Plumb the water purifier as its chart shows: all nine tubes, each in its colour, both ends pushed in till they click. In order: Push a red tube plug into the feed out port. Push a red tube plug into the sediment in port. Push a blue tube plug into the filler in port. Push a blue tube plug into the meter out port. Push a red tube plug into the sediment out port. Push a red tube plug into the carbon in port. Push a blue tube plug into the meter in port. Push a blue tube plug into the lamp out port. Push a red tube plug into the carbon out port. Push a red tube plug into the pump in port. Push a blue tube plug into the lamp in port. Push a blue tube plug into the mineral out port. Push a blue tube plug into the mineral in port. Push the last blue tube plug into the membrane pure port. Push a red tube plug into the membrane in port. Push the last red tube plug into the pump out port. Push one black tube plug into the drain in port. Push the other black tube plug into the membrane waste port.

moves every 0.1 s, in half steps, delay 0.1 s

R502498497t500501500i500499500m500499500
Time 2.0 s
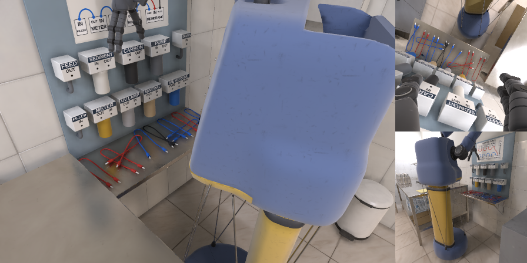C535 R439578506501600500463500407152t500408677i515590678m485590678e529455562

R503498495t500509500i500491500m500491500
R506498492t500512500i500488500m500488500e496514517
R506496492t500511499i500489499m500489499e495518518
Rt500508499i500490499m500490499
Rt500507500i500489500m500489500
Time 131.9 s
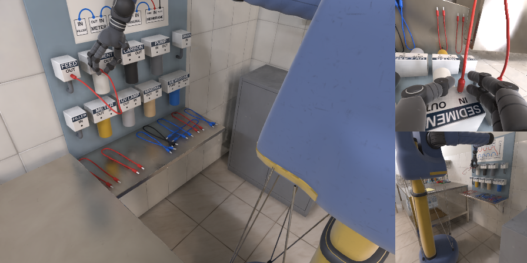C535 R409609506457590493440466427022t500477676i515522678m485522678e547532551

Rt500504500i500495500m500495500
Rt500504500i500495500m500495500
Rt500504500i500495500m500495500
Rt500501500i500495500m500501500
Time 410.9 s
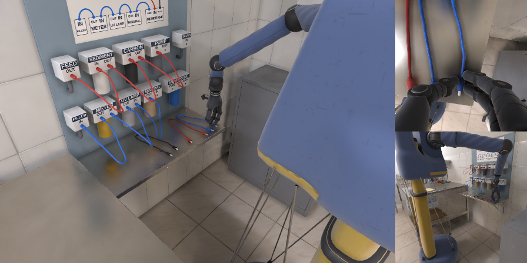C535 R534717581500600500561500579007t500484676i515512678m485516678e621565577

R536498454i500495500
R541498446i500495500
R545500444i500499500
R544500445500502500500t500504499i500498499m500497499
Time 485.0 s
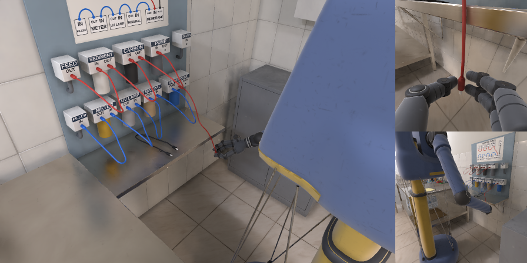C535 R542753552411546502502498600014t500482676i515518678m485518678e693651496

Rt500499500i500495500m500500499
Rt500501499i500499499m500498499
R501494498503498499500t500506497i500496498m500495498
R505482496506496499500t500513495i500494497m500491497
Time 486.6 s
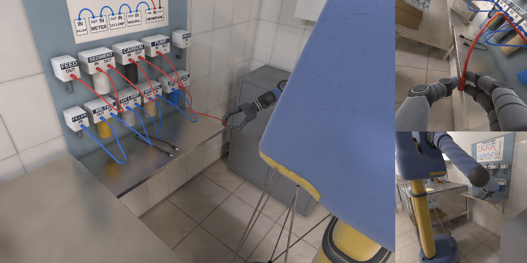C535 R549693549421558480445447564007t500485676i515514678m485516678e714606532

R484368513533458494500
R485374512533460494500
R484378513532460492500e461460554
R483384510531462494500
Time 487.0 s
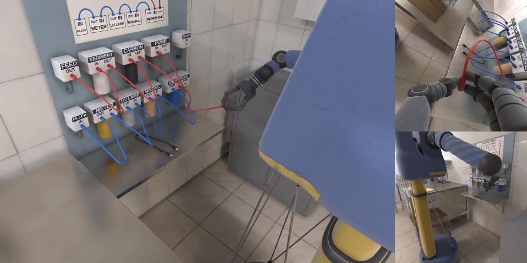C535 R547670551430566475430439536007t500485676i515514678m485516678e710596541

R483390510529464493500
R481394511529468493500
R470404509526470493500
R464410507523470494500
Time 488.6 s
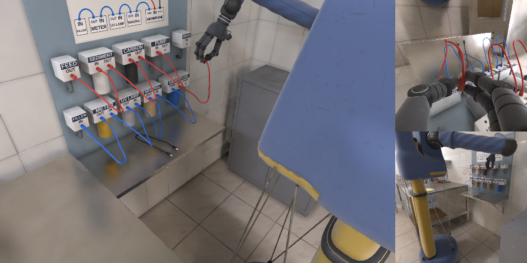C535 R511611559456588483430454446007t500485676i515514678m485516678e650568576

R393478522518480498500e392448514
R393494527516484498500e395464506
R403506526513488499500e414462502
R416510528512490501500e431446502
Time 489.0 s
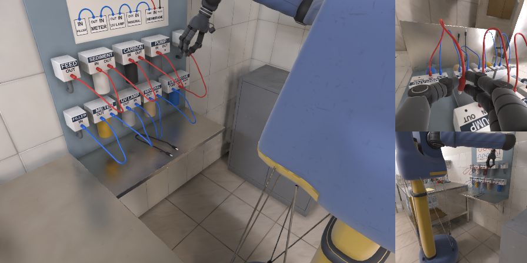C535 R488607565460591488438464431007t500485676i515514678m485516678e623554579

R436508524510492500500e454446500
R458504515e467464499
R480502508504500501500e486480500
hold
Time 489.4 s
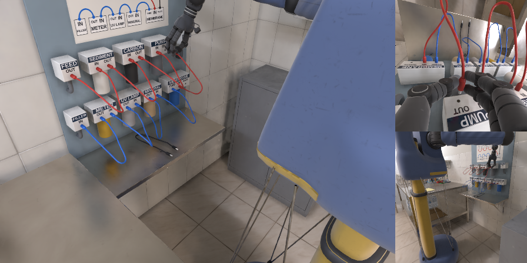C535 R476609570462592490441468426007t500485676i515514678m485516678e615544579

R499498497
R498496496501500503500
hold
hold
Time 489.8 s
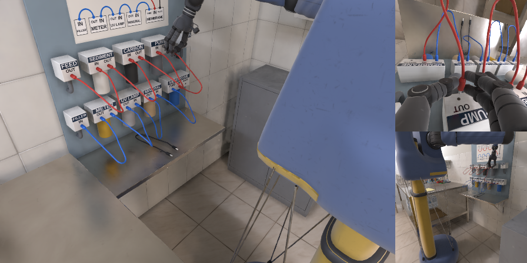C535 R476609571461592491442468425007t500485676i515514678m485516678e616544579

hold
hold
R502496494
hold
hold
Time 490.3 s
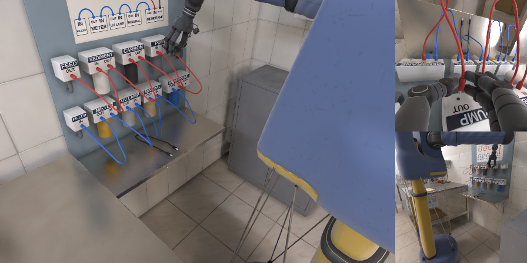C535 R476609571461591491442468425007t500485676i515514678m485516678e616545579

hold
R496498502e493494500
R492498504500498500500e496486499
R490496508e496482499
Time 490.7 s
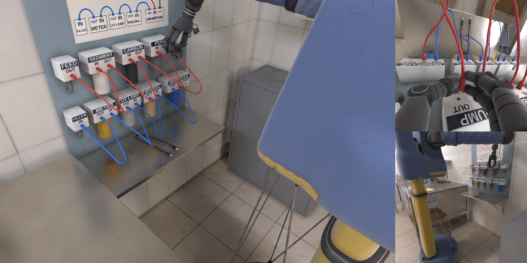C535 R475609571461592491442468425007t500485676i515514678m485516678e616544579

R493498507e494484501
R494496506e496478502
R495496504e496478502
R493492503e496480502
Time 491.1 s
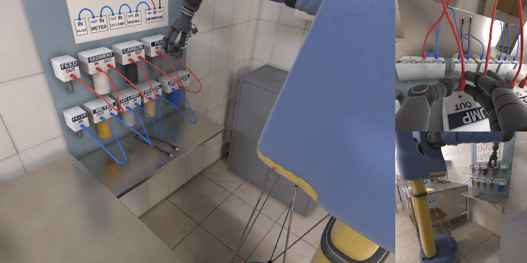C535 R474610573461592491442468425007t500485676i515514678m485516678e615540579

R493496500e494486501
R492496502e493490500
R492496504e493498500
R495498504
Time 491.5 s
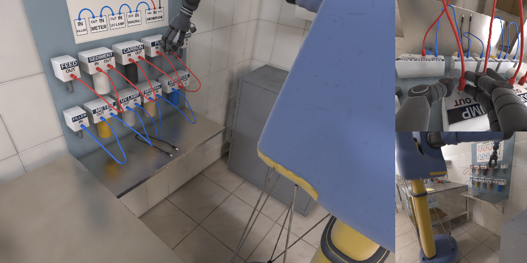C535 R472609575461591491442468425007t500485676i515514678m485516678e613535579

hold
hold
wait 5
R498496499
R497498501
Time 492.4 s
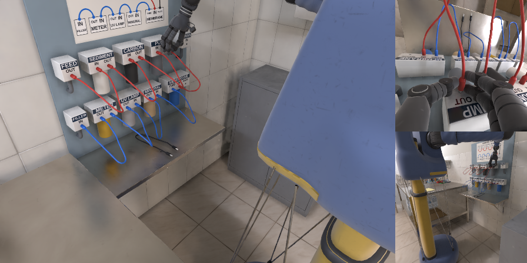C535 R472609575461591491442468425007t500485676i515514678m485516678e613535579

R496498499t500509496i500493497m500492497
Rt500499499i500502499m500500499
Rt500492500i500507500m500506499
Rt500491501i500508501m500506500
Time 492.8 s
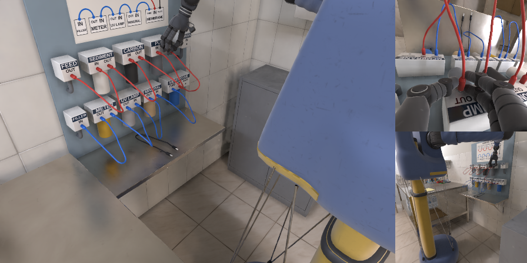C535 R471609575461591491442468425010t500484676i515516677m485517678e613535579

Rt500492501i500507501m500506500
Rt500497500i500503500m500503500
Rm500501500
R503498495502500501500t500501500
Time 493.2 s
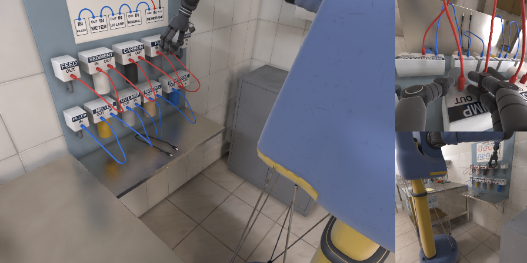C535 R471609575461591491442468425024t500476676i515522678m485523678e613535579

R509500487503508507500
R515502478503516509500
R515500481502514508500
hold
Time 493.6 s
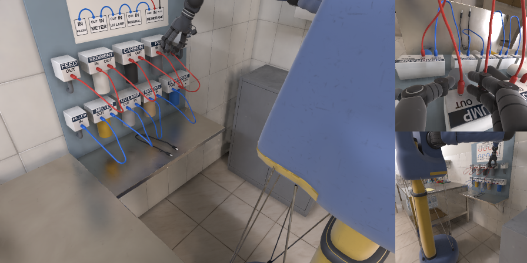C535 R473610573456590496438466429024t500476677i515522678m485523678e619538580

hold
Rt500504500i500497500m500497500
Rt500505500i500496500m500496500
Rt500505500i500496500m500496500
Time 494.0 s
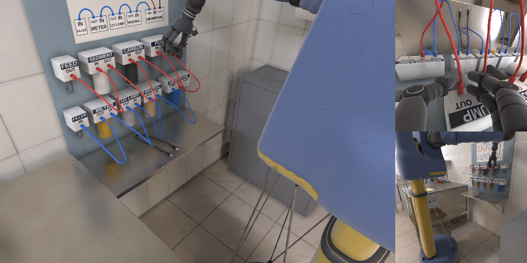C535 R473610573455589496438466429019t500479677i515520678m485521678e619538580

Rt500505500i500496500m500496500
Rt500505500i500496500m500496500
Rt500505500i500496500m500496500
Rt500500499i500496500m500501500
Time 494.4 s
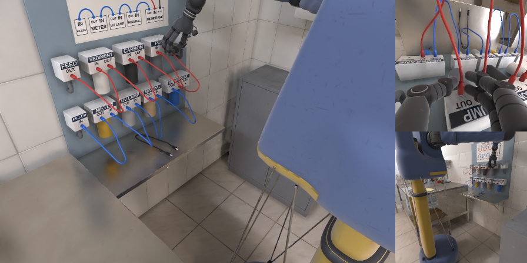C535 R474610573455589496438466429011t500484677i515516678m485517678e619538580

Rt500499500i500496501
Ri500496501
Ri500495500
Rt500501499i500497499
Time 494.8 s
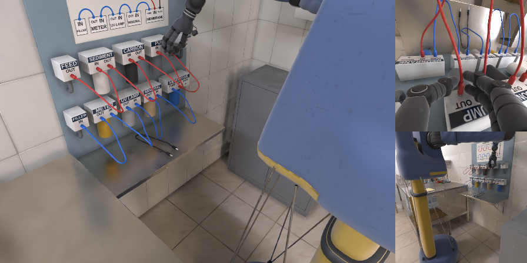C535 R473610573455589496438466429010t500483677i515512679m485518678e619538580

Rt500507498i500495498m500495499
Rt500513495i500491496m500491497
Rt500517493i500488495m500488496
Rt500511496i500492497m500492498
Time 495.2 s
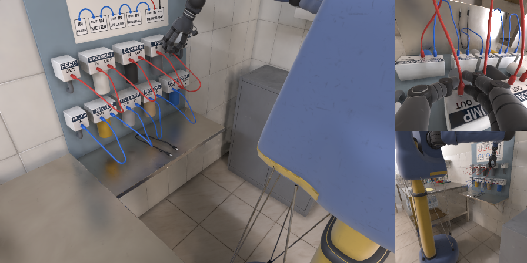C535 R473610573455589496438466429005t500485676i515509678m485516678e619538580

Rt500508497i500495498m500494498
hold
hold
hold
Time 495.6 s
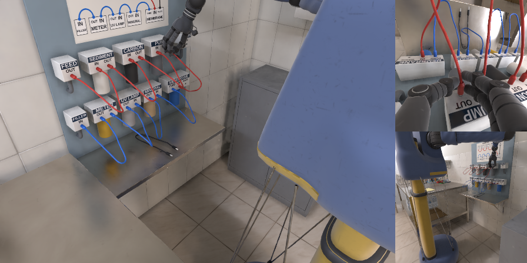C535 R473610573455589496438466429005t500485676i515509678m485516678e619538580

hold
hold
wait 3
R498494496494500494500
R496490499489502488500
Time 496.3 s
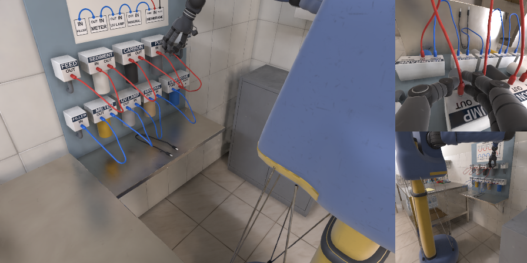C535 R473610573456589495438466430005t500485676i515509678m485516678e618538580

R492490502t500509496i500494497
R488494507498500496500t500511496i500493497m500492497
R487496508t500512495i500492497m500491497
R486496510500500500500t500513494i500491496m500489496
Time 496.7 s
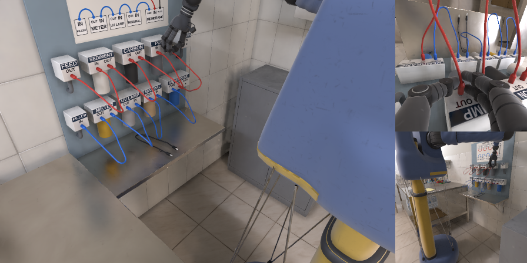C535 R472609574461591491436466431004t500486676i515508677m485517678e613536579

Rt500515494i500489496m500488496
hold
R493496503i500490496
hold
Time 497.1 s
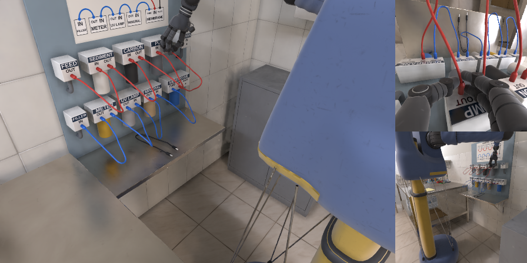C535 R472609575461592491436466432004t500486676i515507677m485516678e612536579

Rt500515493
R497496498
R502496494
R502496494t500509496i500497497m500493497
Rt500497499i500508500m500501499
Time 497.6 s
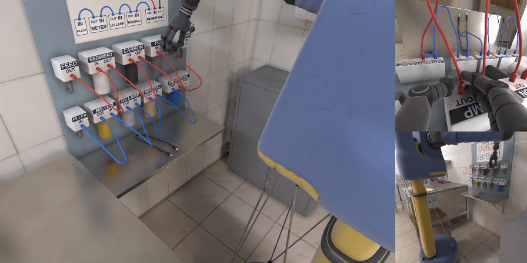C535 R472609574461591491436466432003t500486676i515508677m485516678e613536579

Rt500490500i500515500m500507500
Rt500489501i500515501m500508501
Rt500490501m500507501
Rt500496500i500504500m500503500
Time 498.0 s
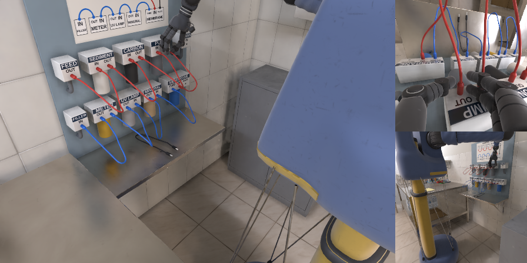C535 R472609574461591491436465432024t500476676i515522678m485523678e613536579

Ri500501500m500501500
Rt500501500
hold
hold
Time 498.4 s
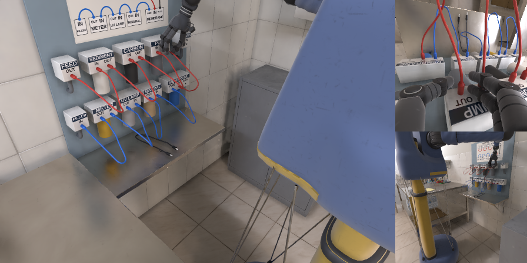C535 R472609574460591491436465432028t500474676i515524678m485524678e613536579

hold
R507486493i500499500m500499500e509478501
R519478489501498498500i500500501e522458503
R539468478504488498500t500504499i500498499m500497499e534460504
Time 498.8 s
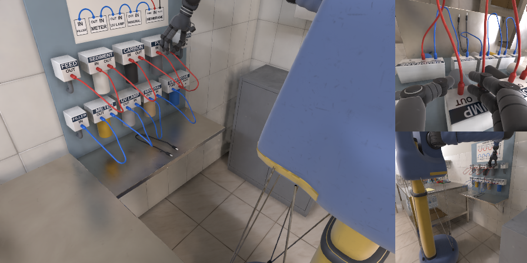C535 R473608574460591491436466432027t500474677i515524678m485524678e614535579

R558470464507474497500t500501500i500499500m500500501e541478504
R575478449512458496500m500500501e549466502
R586494437516444494500m500501500e553450500
R590504431519434493500e552456499
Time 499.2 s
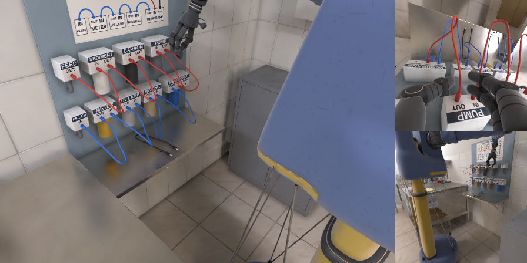C535 R489603565465593489457474414025t500476676i515523678m485523679e626523579

R588516427517428492500e540472498
R578532424518424491500e518464495
R563550424518424491500e496470495
R544570428518426491500e477490499
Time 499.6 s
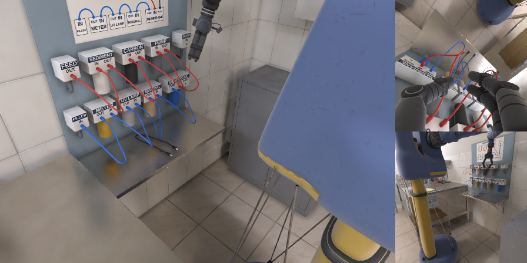C535 R504608552475596487500486401025t500476676i515523678m485524678e631518579

R529588428517426490500e456510501
R518598430517426490500
R516602429516426491500
R516602429517428492500m500499500
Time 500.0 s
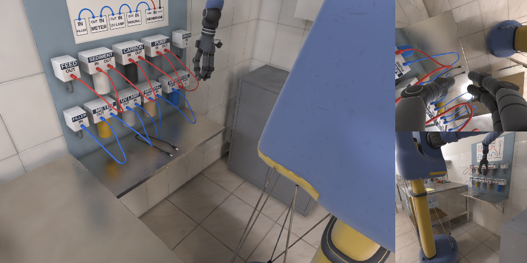C535 R510628538487599489551497414025t500476676i515523678m485524678e623518579

R516602429517428492500e422530493
R516604429517428492500e410532487
R513602431517430492500e412540487
R505600436514430493500e407544481
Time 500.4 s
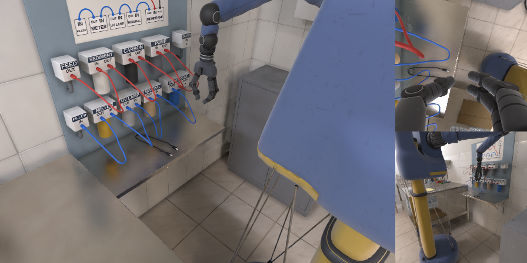C535 R514650524497600496587501451025t500476676i515523678m485523678e605524577

R495602443514432493500e409566477
R474598453513432492500e405572472
R459602460511434491500
R445602468510434492500
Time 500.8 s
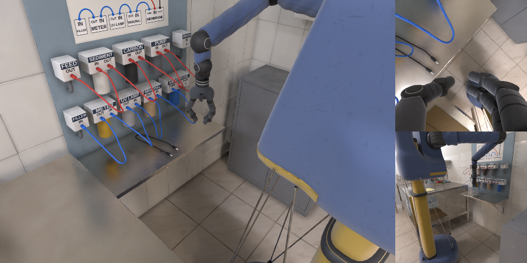C535 R511671513502600505600498499025t500476676i515523678m485523678e585536572

R438604470510434492500e397554449
R433600474509436494500e399554442
R429596476508438496500e408552440
R425586486501444498500e433546452
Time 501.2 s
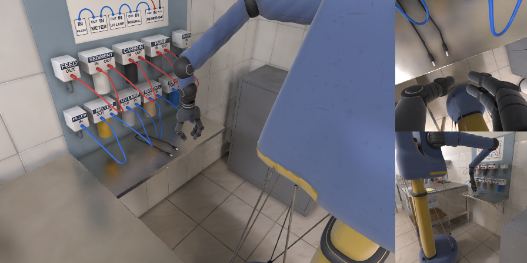C535 R498694508505599513589490545025t500476676i515523678m485523678e562548561

R416572496493450500500
R411552510484460502500
R416536513481470504500
R434520516484482506500
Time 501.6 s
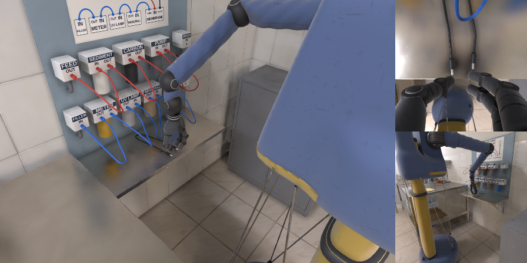C535 R479709508502600506567494574025t500476676i515523678m485523678e549557551

R454508510489490505500
R476500503493496503500
hold
hold
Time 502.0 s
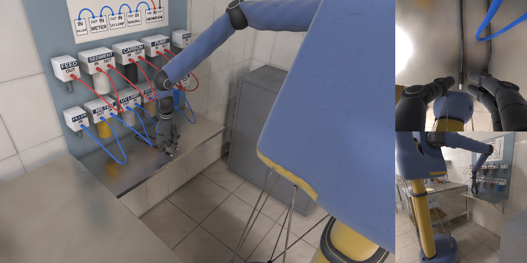C535 R472711509501600500563499577025t500476676i515523678m485523678e549559550

hold
hold
hold
R500498500
hold
